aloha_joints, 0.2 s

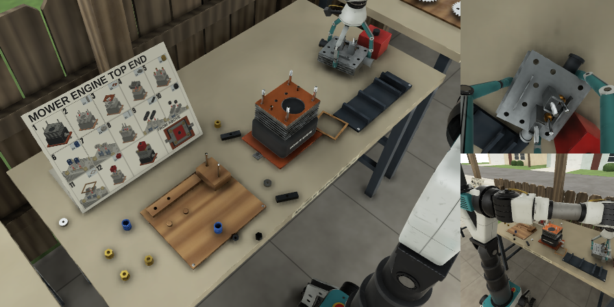R joints 89 68 -114 72 97 -65 88, 528 -642 42, 0 0 -100, 7 -100 0, 138, tips 0 -57 198, 73 43 200, -73 43 200. Torso joints 394. Base. Camera 55 532 1024, 40 -47 -79, -77 -64 0
[1.550, 1.191, -1.981, 1.254, 1.697, -1.140, 1.539, 0.79, 0.000, -0.057, 0.198, 0.073, 0.043, 0.200, -0.073, 0.043, 0.200, 0.394, 0.000, 0.000, 0.000]

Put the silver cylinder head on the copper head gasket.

[1.569, 1.202, -1.977, 1.274, 1.684, -1.159, 1.551, 0.71, 0.000, -0.012, 0.190, 0.011, 0.006, 0.198, -0.011, 0.004, 0.198, 0.394, 0.000, 0.000, 0.000]
